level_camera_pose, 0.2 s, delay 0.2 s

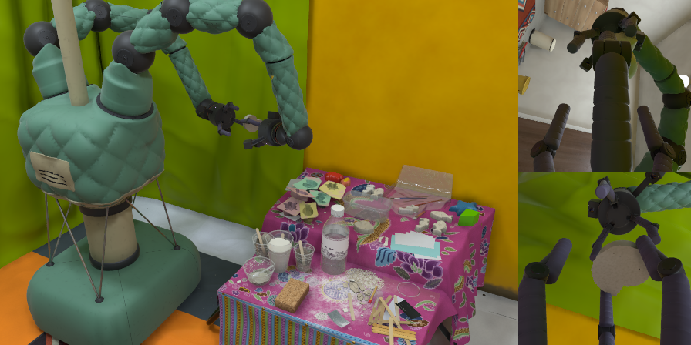R -27 553 1423, -56 21 80, -65 -71 -28, 71. L -71 551 1466, 54 -7 -84, 67 -56 48, 90. Camera 948, 0 45 89, 100 1 0
R493638606444521580435429472071 L482638616554493416567444548090

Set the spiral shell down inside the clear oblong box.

R493638606444520580435429472062 L489637606
